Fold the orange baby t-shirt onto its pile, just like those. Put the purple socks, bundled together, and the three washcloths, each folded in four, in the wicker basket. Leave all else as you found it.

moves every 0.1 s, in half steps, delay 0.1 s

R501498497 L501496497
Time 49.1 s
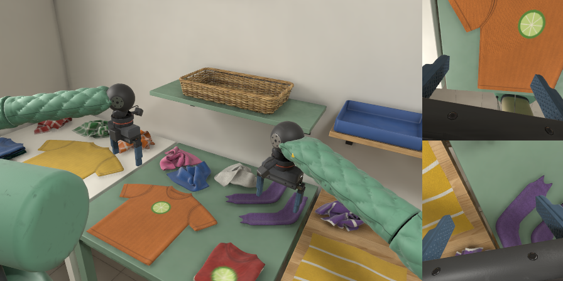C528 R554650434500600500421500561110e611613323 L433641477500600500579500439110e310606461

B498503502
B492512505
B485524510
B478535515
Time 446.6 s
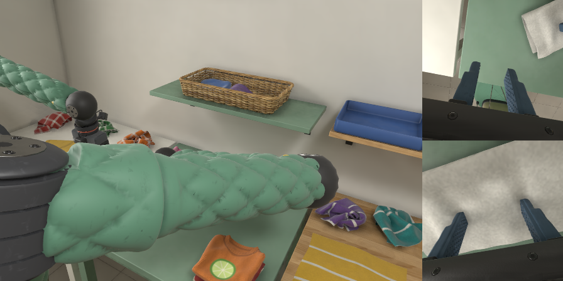C528 R467689468499600505600500506072e554594382 L410643470505600508586500450034e289555493

R501504497500500500490
R501504497500500500497
hold
hold
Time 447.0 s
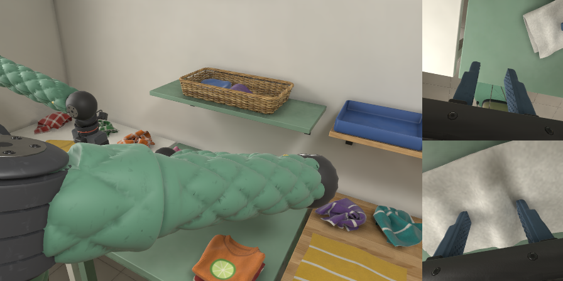C528 R467689468500600505600500506060e554594383 L410643470505600508586500450034e289555493

hold
hold
R501502497500500500490
R501504497500500500490
R501504497500500500497
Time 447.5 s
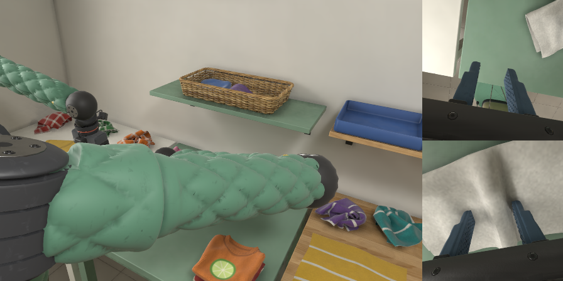C528 R467689468500600505600500507050e554594383 L410643470505600508586500450034e289555493

hold
hold
hold
R501502497500500500490
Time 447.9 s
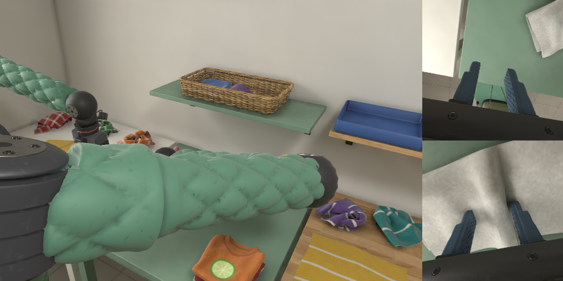C528 R467689468500600505600500507048e554594383 L410643470505600508586500450034e289555493

R501502497500500500490
R501504497500500500497
hold
R500504496502500499490
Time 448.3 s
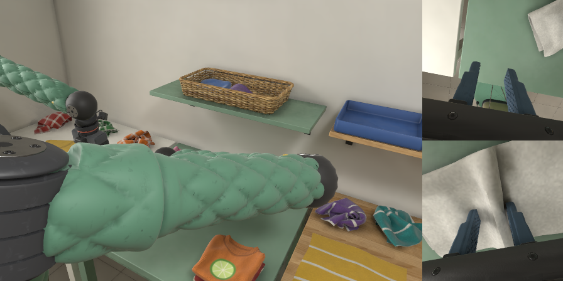C528 R467689468500600505600500507036e554594383 L410643470505600508586500450034e289555493

R500504496502500499490
R501502497500500500497
hold
R500504496
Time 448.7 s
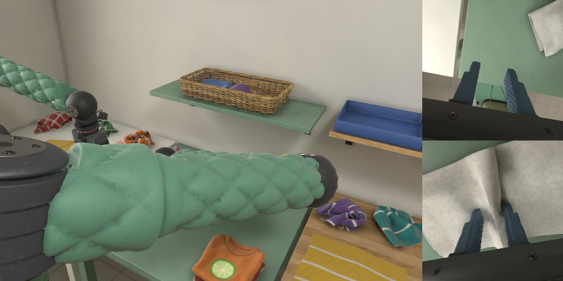C528 R467689468500600505600500507026e554594383 L410643470505600508586500450034e289555493

hold
R500504496500500500490
R500504496500500500490
R501504497500500500496
hold
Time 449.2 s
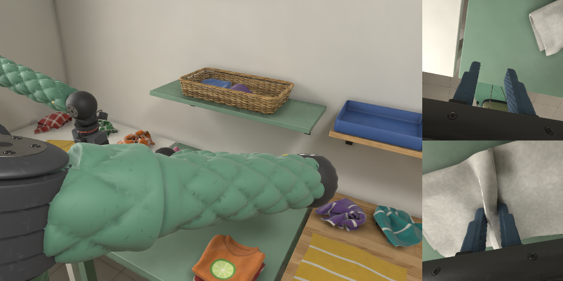C528 R467689468500600505600500507015e554594383 L410643470505600508586500450034e289555493

R501504497500500500493
R501502497501500502493
R500504496501500502495
R500504496500500500495
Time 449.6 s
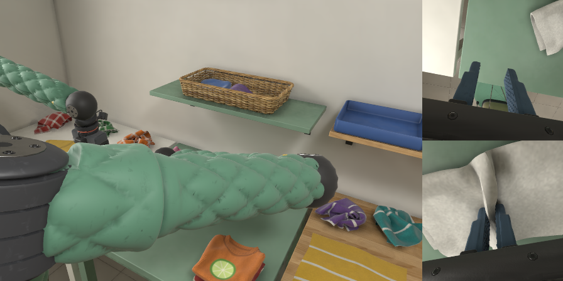C528 R467689468499600505600500507009e554594382 L410643470505600508586500450034e289555493

hold
hold
R501494497
R501490497
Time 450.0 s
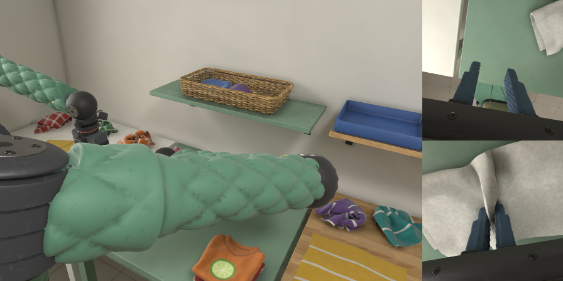C528 R467689468500600505600500507009e554594383 L410643470505600508586500450034e289555493

R500484496
R500474496
R501464497
R501460497
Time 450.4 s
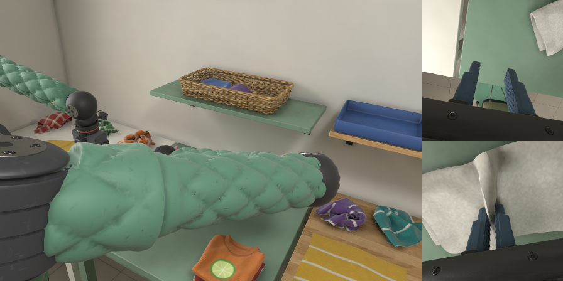C528 R467685468500600505600500507009e555592382 L410643470505600508586500450034e289555493

R501458497
R499458498
R499458498
R501460497
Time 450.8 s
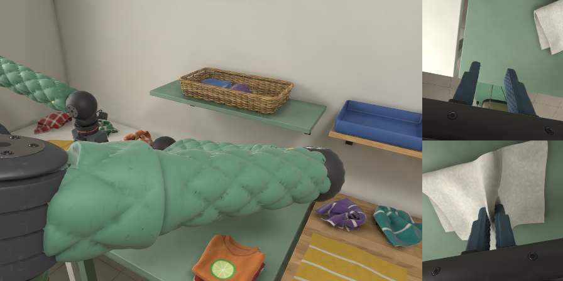C528 R467678468500600505600500507009e556589382 L410643470505600508586500450034e289555493

R501460497
R501458497e501482506
R501458497e503478505
R501460497e501480506
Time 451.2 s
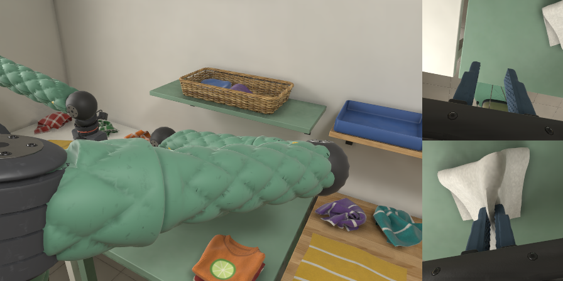C528 R467669468500600505600500507009e558583382 L410643470505600508586500450034e289555493

R501460497
R501458497
R501458497
R501458497
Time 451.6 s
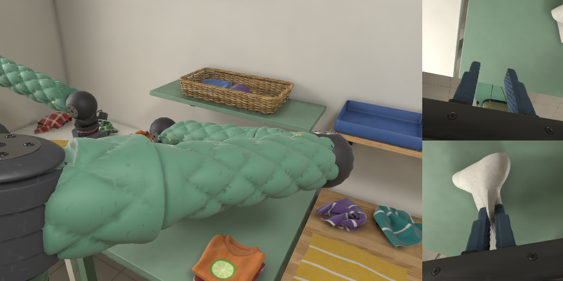C528 R467660468500600505600500507009e559579382 L410643470505600508586500450034e289555493

R501460497
R501460497
R498464496
R498466496
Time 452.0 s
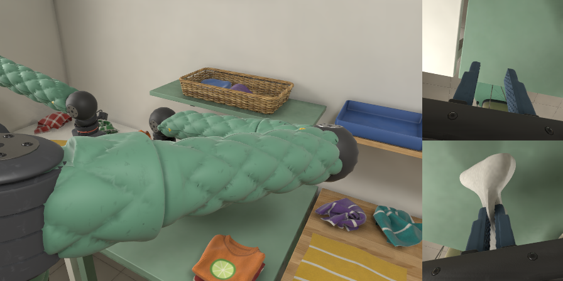C528 R467652468500600505600500507009e560575382 L410643470505600508586500450034e289555493

R501474497
R501482497
hold
hold
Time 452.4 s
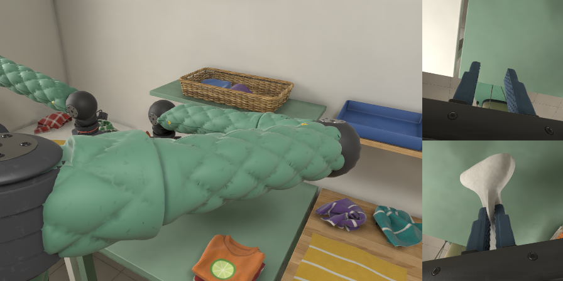C528 R467648468500600505600500507009e560573382 L410643470505600508586500450034e289555493

hold
hold
hold
hold
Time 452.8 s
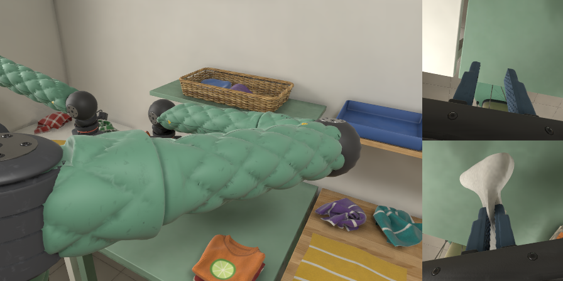C528 R467648468500600505600500507009e560573382 L410643470505600508586500450034e289555493

hold
R501486497500504500500
R502476499501506502500
R501462502503508501500
R502450504503512501500e502478504
R502440504503514501500e502474504
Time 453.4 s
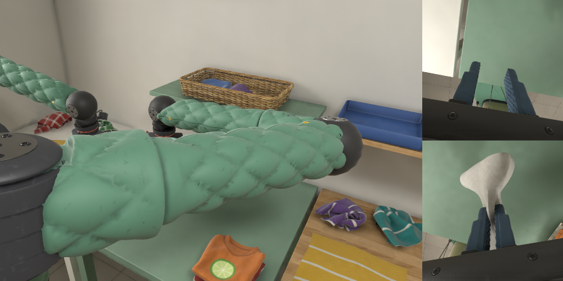C528 R467642469499600506600501502008e561570381 L410643470504600508586500450034e289555493

R503434505502516504500e503478501
R502430508502516504500e500476504
R505430509504516503500e503476501
R505432509505514504500e499478503
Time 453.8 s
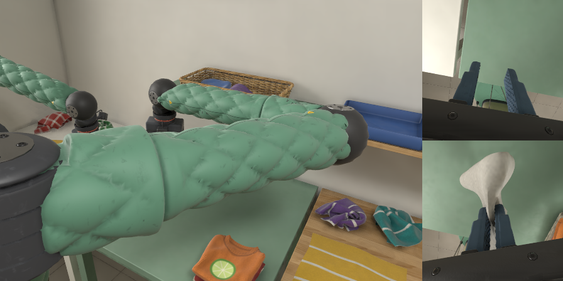C528 R468629471498600508600503491008e562563381 L410643470505600508586500450034e289555493

R504432512503514505500e501478502
R504434512503514505500e496480506
R504432512503514505500e496478506
R506432512505514504500
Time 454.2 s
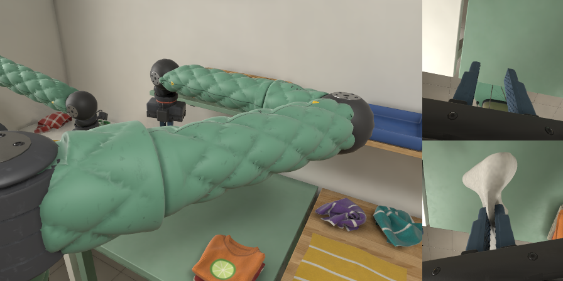C528 R468615474496599511598506481008e562557381 L410643470504600508586500450034e289555493

R505434513505514504500
R505434513503512505500
R505434513503512505500
R506434515503512505500
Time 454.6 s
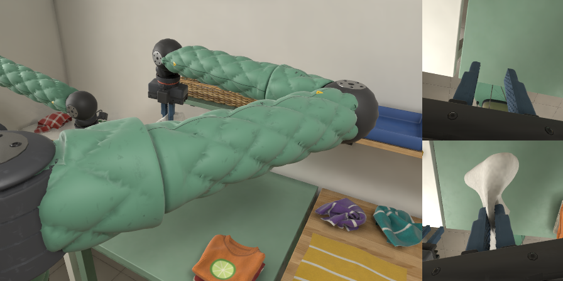C528 R469603477494599513596510473008e563553380 L410643470505600508586500450034e289555493

R506432517503510505500
R506430517503510505500
R506428517503512505500e490474512
R507424519504512507500e493472508
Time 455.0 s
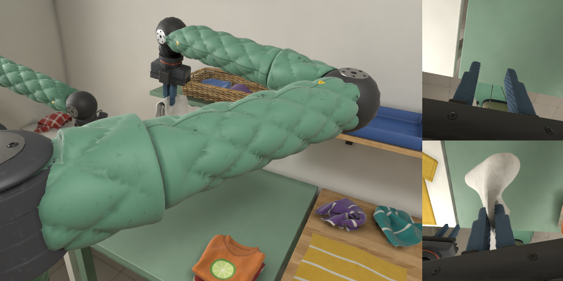C528 R471587481491598516593514465008e562546381 L410643470504600508586500450034e289555493

R506422521504510507500
R507424523502510508500
R507426523502510508500
R511430526504510507500
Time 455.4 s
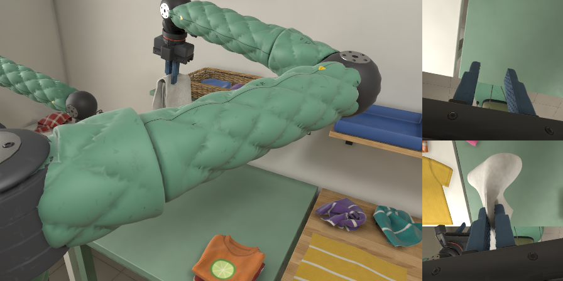C528 R472571487487597518589520458008e560539383 L410643470504600508586500450034e289555493

R512432528504508507500
R512438528504506507500
R511442530505506509500
R514452531505506509500
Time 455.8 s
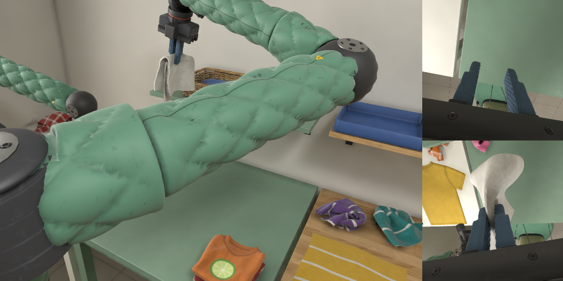C528 R474558493483596521585525454008e558535385 L410643470504600508586500450034e289555493

R515462533505504509500
R516472537506502508500
R517480538506502508500
R523484545506500508500
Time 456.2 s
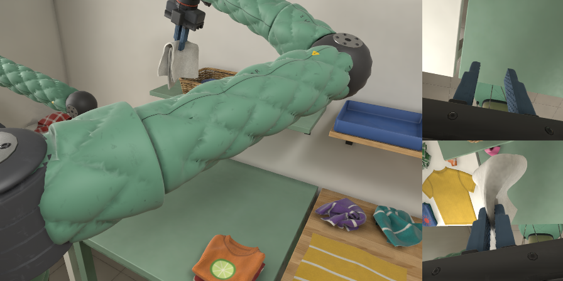C528 R477551500478595524583531453008e557535386 L410643470505600508586500450034e289555493

R526486552506500508500
R529488557509500509500
R531488561510500511500
R534490561510500511500
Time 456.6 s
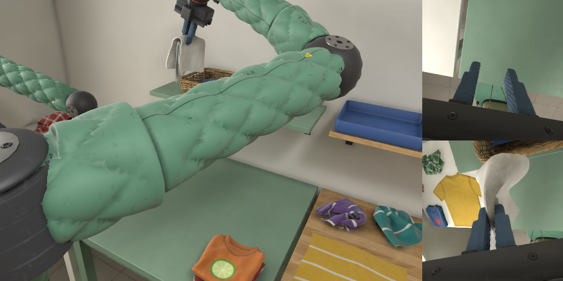C528 R483549514472592529581539455008e554537391 L410643470505600508586500450034e289555493

R534490561510500511500
R530492559510500511500
R526494556509500513500
R523502553509500513500
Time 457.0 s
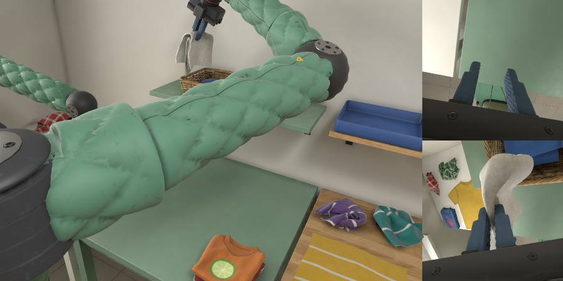C528 R490547527465587534577548458008e550541396 L410643470504600508586500450034e289555493

R519512551510500515500
R517524547510500515500
R517532545510500515500
R512536541510500515500
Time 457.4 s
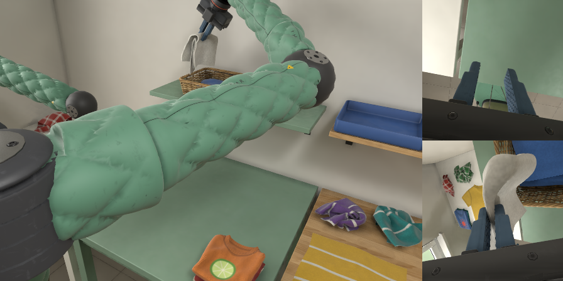C528 R494551539456581539572558462008e547548401 L410643470505600508586500450034e289555493

R509536536511500512500
R506528526507500510500
R504518516506500508500
R503506505
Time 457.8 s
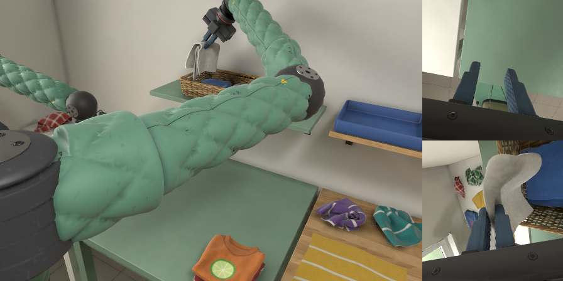C528 R496559546450575542567565465008e545553403 L410643470504600508586500450034e289555493

R501500497
hold
hold
hold
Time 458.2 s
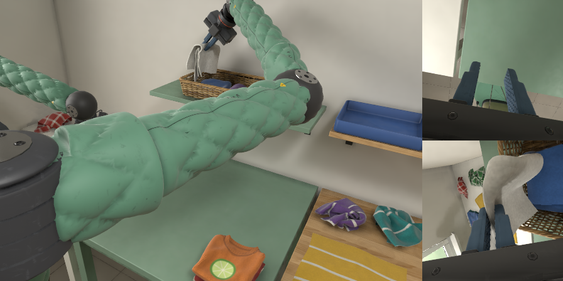C528 R496560547448574544566567466008e545555403 L410643470505600508586500450034e289555493

hold
hold
hold
hold
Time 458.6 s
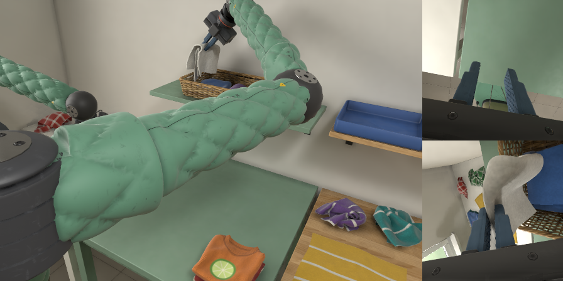C528 R496560548448574544566567466008e545555403 L410643470505600508586500450034e289555493

hold
R495498498501498502500
R490500503502498504500
R486502507503500505500
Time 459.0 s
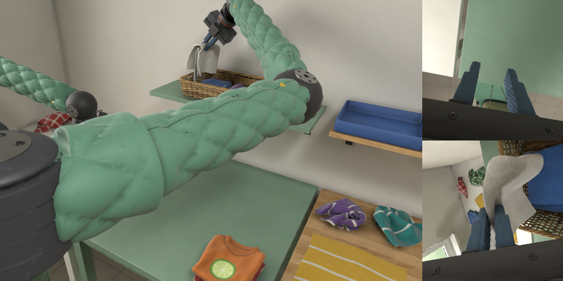C528 R495560548448573543566567466008e544556404 L410643470505600508586500450034e289555493

R484504508503500505500
R481508507503498505500
R483510506505498504500
R488512504505500504500
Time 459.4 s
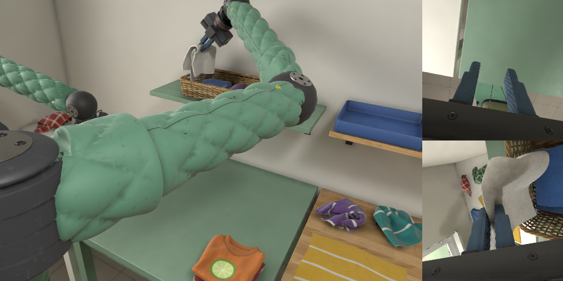C528 R492562550445571544564569468008e543558405 L410643470505600508586500450034e289555493

R492516502504500507500
R497518499504500507500
R500520496503500505500
R504522494505500504500
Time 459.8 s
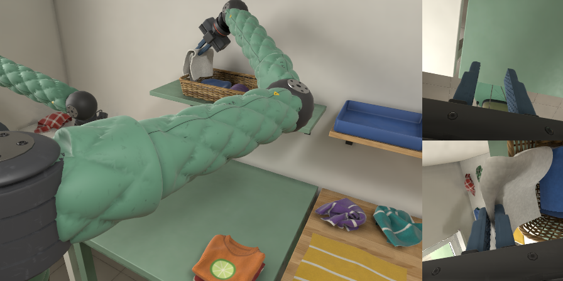C528 R490566551442568546561573470008e543563405 L410643470505600508586500450034e289555493

R505522493
R509518491
R511514490501500502500
R514516488
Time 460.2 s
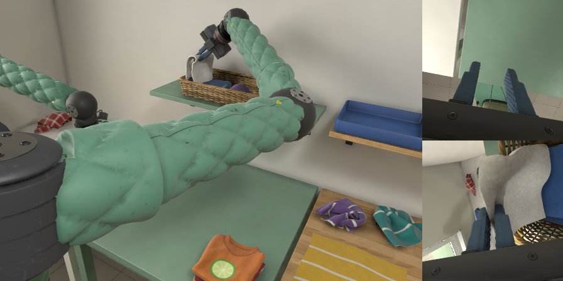C528 R491571551441566547561574471008e544567403 L410643470505600508586500450034e289555493

R518516486
R520514486
R521512485
R521512485
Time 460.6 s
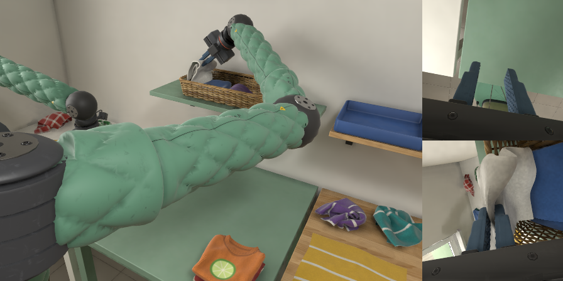C528 R495575549441566547560574471008e547569400 L410643470505600508586500450034e289555493

R520512486499500498500
R517512485
R519510484498500496500
R521512485495500496500
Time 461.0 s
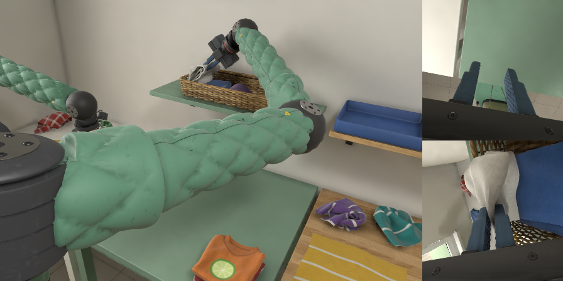C528 R499579546442567546561574470008e549571397 L410643470505600508586500450034e289555493

R524510485495500494500
R523512484496500493500
R521512485496500493500
R523514484495500491500
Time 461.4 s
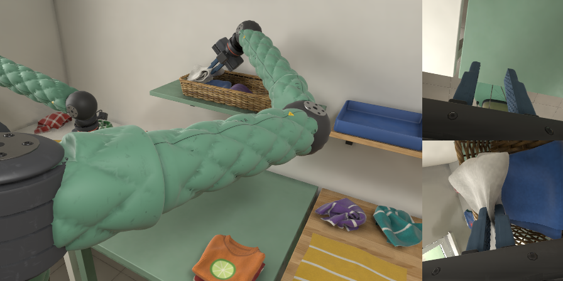C528 R504582543445571544564570468008e551570395 L410643470505600508586500450034e289555493

R523512484495502489500
R523512484494502488500
R523510484492500488500
R523510484491500487500
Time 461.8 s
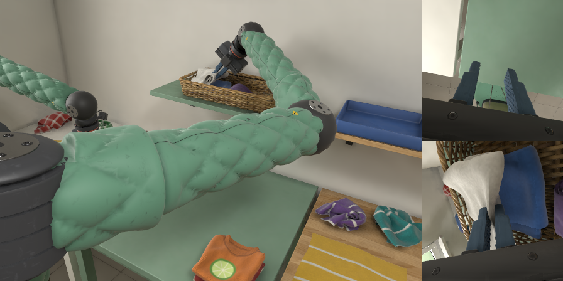C528 R508585541451577541569563465008e552567394 L410643470505600508586500450034e289555493

R520510486493502486500
R516510487493502486500
R514508488494500488500
R511504490495500489500
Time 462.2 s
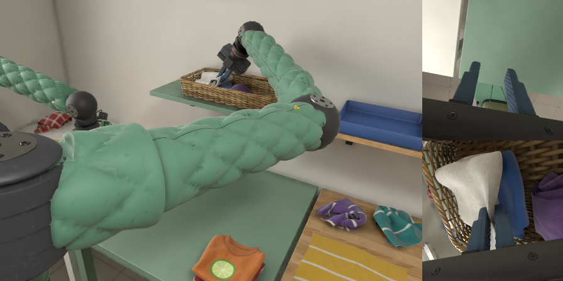C528 R512588539458583537574555461008e553564394 L410643470505600508586500450034e289555493

R507502492495500491500
R504498494
hold
hold
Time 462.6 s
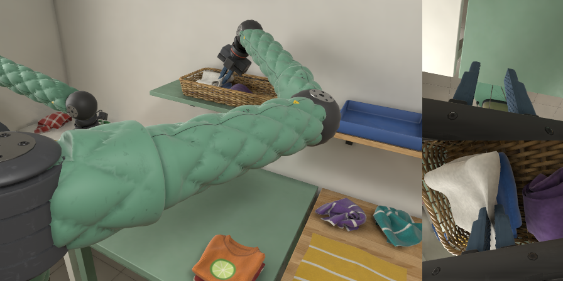C528 R513589538462586535577550460008e553563394 L410643470505600508586500450034e289555493

hold
R501498497500500500520
hold
R500496496
hold
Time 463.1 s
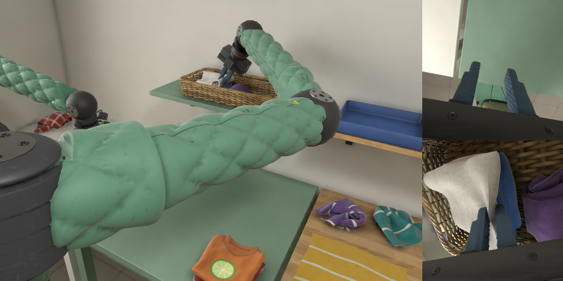C528 R513589538462586535577550460028e552563394 L410643470505600508586500450034e289555493

hold
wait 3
R504490494
R506484490
R510474488
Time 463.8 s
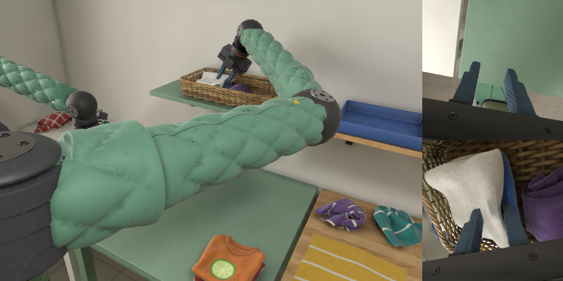C528 R514588537462586535577550460028e553563394 L410643470505600508586500450034e289555493

R512466487
R513456486499502498500
R515450486497502495503
R518450486495502491500
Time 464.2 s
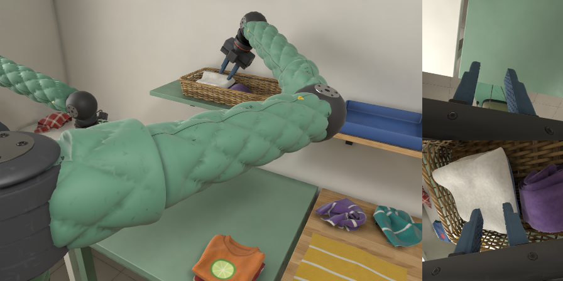C528 R517580535464587534577548458028e554558392 L410643470504600508586500450034e289555493

R518456486493502490504
R514458479493500490500
R510464470495500491500
R504466460495500491500
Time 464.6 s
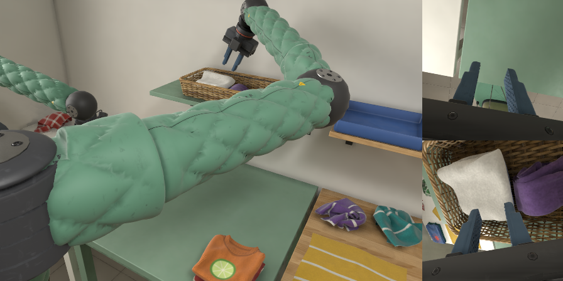C528 R519572532471590531580541456032e555551392 L410643470505600508586500450034e289555493

R501468450495500489503
R497472445495502489500e509476487
R494478445494502492500
R494486445494500492500
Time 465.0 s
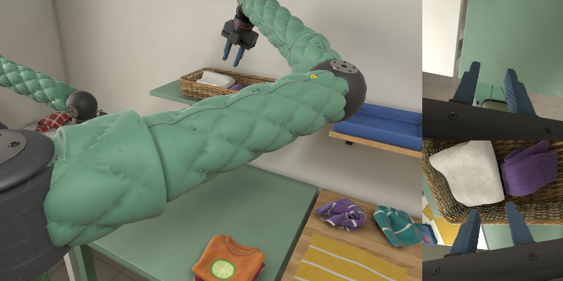C528 R519567522477593528582534454035e558546387 L410643470505600508586500450034e289555493

R493492447495500494500 L501498497
R495496451495500494500
R495498451496500493500
R497496450496500493500
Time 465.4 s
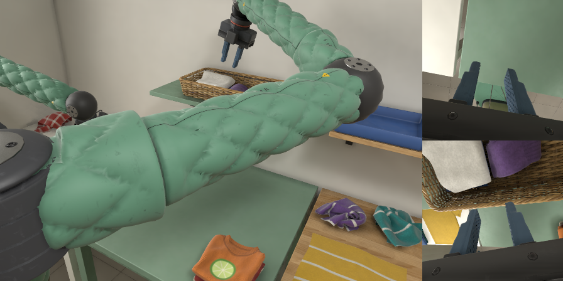C528 R517566512482595524584528453035e562544381 L410643470505600508586500450034e289555493

R496498448495500494500
R494498449496500493500
R491498448496500493500
R491498448497500495500
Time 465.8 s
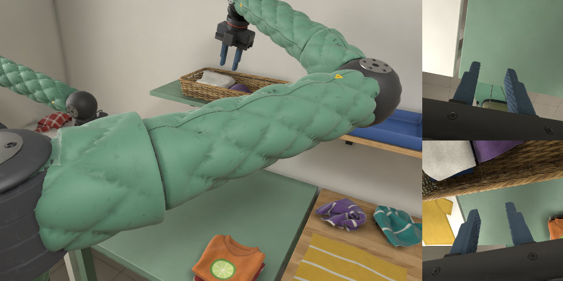C528 R516566502488597522585522452035e566543374 L410643470505600508586500450034e289555493

R493500447497500495500
R492502446497500495500
R491502448497500495500
R491504451497500495500
